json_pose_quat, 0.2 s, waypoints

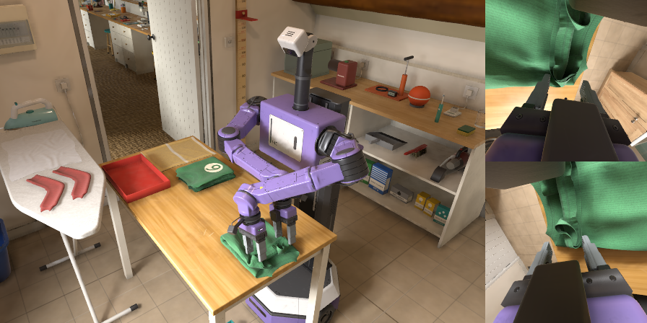R 366 268 863, 5 25 -97, -2 -97 -25, 61. L 502 266 862, 2 25 -97, 1 97 25, 61. Base. Camera 1105 967 1763, -53 -68 -50, -79 61 0
{"right": {"position": [0.366, 0.268, 0.863], "rotation": [0.127, -0.991, 0.011, -0.025], "gripper": 0.061}, "left": {"position": [0.502, 0.266, 0.862], "rotation": [0.010, 0.009, 0.992, 0.128], "gripper": 0.061}, "base": [0.000, 0.000, 0.000]}

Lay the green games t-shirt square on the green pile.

{"right": {"position": [0.366, 0.269, 0.881], "rotation": [0.122, -0.992, 0.010, -0.027]}, "left": {"position": [0.502, 0.266, 0.881], "rotation": [0.011, 0.008, 0.992, 0.122]}}
